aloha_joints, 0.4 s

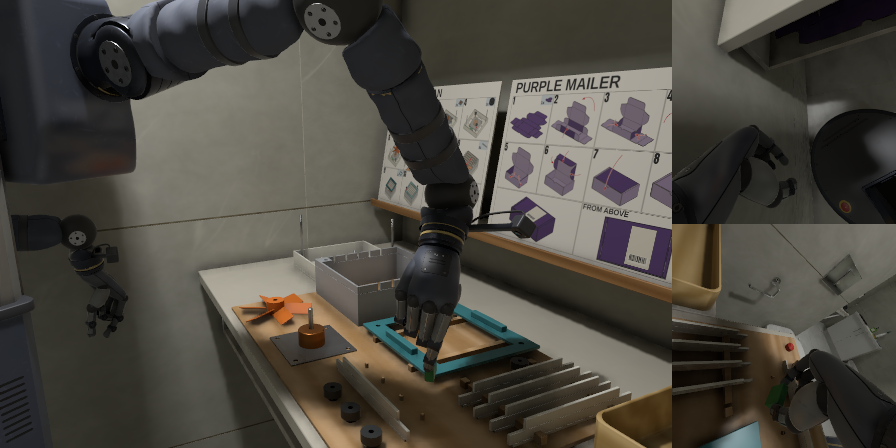R joints 18 99 -68 92 91 -77 157, 160 -626 871, -4 13 -99, -96 -28 0, 14, tips 15 27 124, 15 68 125, 6 43 65, -9 40 58, -21 41 53. L joints -40 13 -28 125 -18 -74 33, 155 129 737, -40 4 -91, -92 -3 40, 10, tips 15 -29 125, 15 -64 125, 6 -44 74, -10 -40 66, -22 -39 60. Torso joints 770. Base. Camera -427 -875 1189, 81 54 -22, 55 -83 -3
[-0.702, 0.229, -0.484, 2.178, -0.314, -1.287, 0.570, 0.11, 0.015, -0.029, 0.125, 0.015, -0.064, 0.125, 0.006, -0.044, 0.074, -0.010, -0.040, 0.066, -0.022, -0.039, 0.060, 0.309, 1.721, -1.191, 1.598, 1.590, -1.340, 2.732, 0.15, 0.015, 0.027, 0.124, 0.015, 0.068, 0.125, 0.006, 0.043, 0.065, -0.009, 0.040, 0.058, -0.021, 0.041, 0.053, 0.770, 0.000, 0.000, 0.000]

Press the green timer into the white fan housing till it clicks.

[-0.701, 0.228, -0.484, 2.178, -0.314, -1.288, 0.569, 0.10, 0.015, -0.029, 0.125, 0.014, -0.065, 0.126, 0.006, -0.043, 0.073, -0.010, -0.040, 0.066, -0.021, -0.039, 0.060, 0.337, 1.860, -1.088, 1.836, 1.513, -1.438, 2.699, 0.00, 0.016, 0.043, 0.120, 0.018, 0.051, 0.120, 0.006, 0.044, 0.063, -0.010, 0.041, 0.057, -0.021, 0.041, 0.052, 0.770, 0.000, 0.000, 0.000]
